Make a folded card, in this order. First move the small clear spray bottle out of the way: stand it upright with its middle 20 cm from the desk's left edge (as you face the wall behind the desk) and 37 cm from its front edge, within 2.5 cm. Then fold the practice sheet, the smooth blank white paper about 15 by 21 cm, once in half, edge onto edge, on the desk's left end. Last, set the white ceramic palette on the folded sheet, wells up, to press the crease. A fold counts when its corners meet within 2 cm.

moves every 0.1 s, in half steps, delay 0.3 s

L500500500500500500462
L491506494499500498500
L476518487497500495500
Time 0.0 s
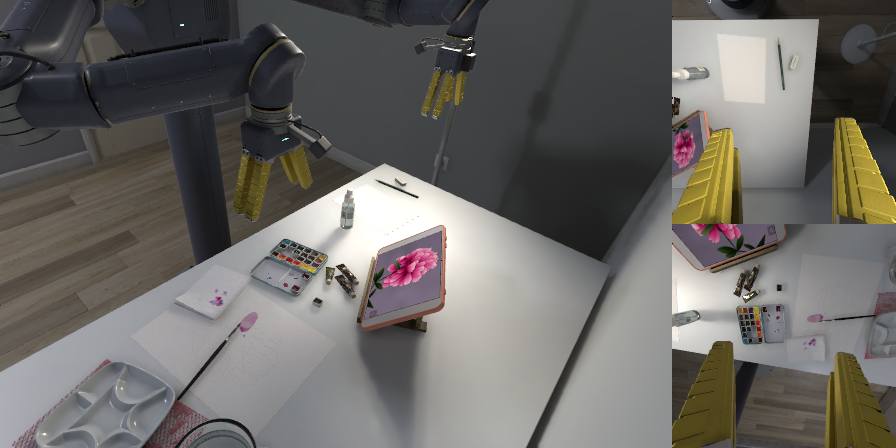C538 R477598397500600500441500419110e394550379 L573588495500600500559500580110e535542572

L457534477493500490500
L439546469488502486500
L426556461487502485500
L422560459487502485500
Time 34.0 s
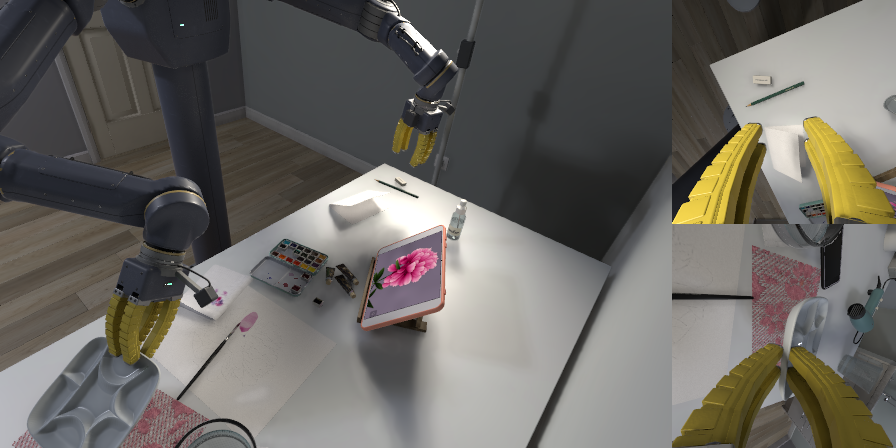C538 R427634339473578443466437430004e360569384 L557622496492599512559514420051e533550569

hold
hold
R506498515497494502500
R511498534497484502500
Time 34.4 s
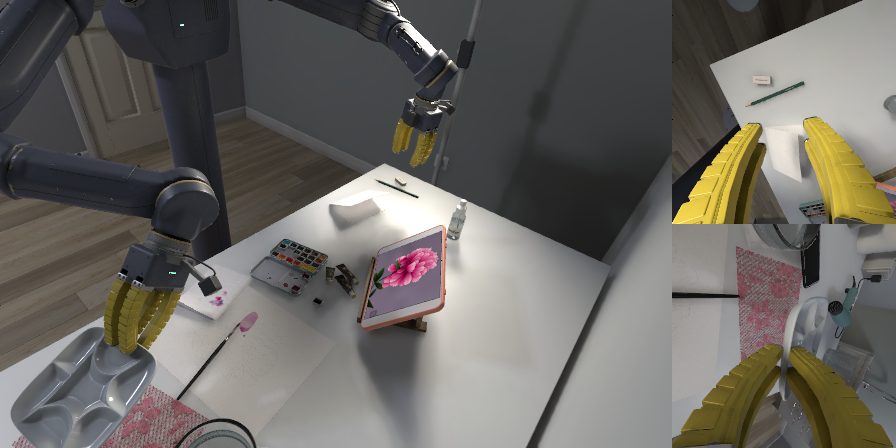C538 R427629339470572437469430436004e361569384 L557622496492599512559514420051e533550569

R520498557497474502500
R525498570498468501500
R529498580498464501500
R529500583498462501500
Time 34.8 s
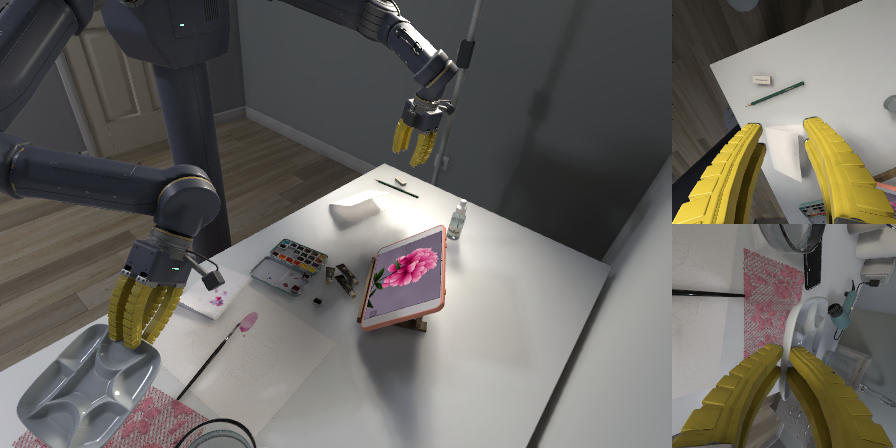C538 R429629342472571435472430435004e360569384 L557622496492599512559514420051e533550569

R531500583500460500500
R531498583500460500500
R530498581498462501500
R532498580497462500500
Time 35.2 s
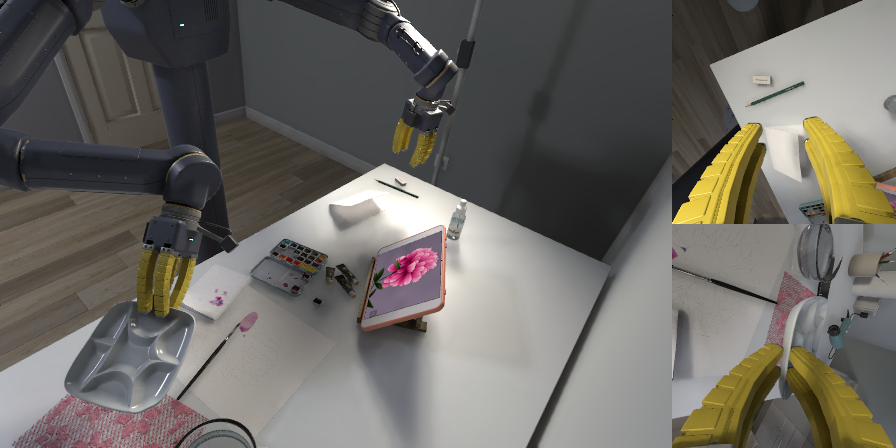C538 R434629358489571430489429430004e357570385 L557622496492599511559514420051e533550569

R533498579497462500500
R532498577500462500500
R532498573500462500500
R532498570499460498500
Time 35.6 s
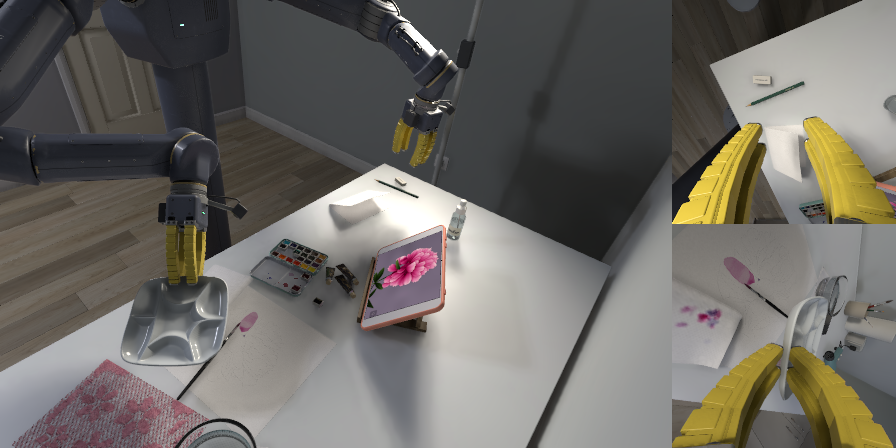C538 R440629375509571430509429430004e356572386 L557622496492599512559514420051e533551569

R532498570497460500500
R534498569497462500500
R535496568499462498500
R535496568499462498500
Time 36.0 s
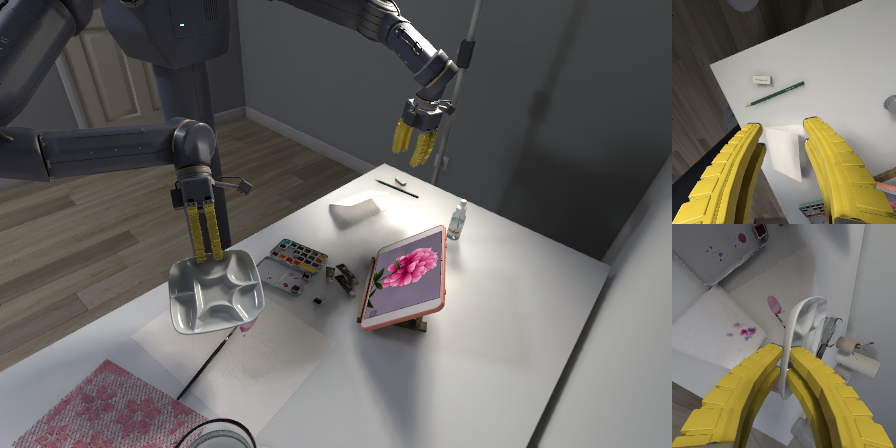C538 R447629390528571435528430435004e356574387 L557622496492599512559514420051e533550569

R535496568499460498500
R537498567499460498500e516500499
R540496565499460498500e519498496
R542496563500462500500e522500497
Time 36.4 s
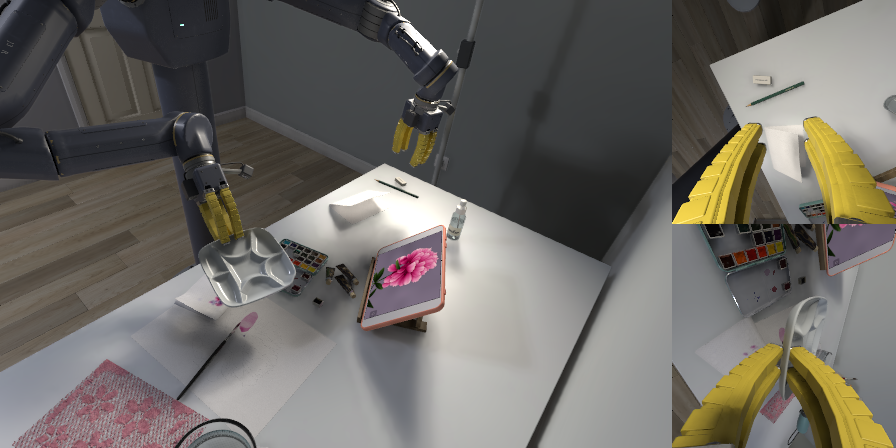C538 R454628404544571445545429445004e358575388 L557622496492599512559514420051e533550569

R542496563500462500500e523502498
R544496562500462497500e523500498
R545496561500462497500
R546498558499462498500
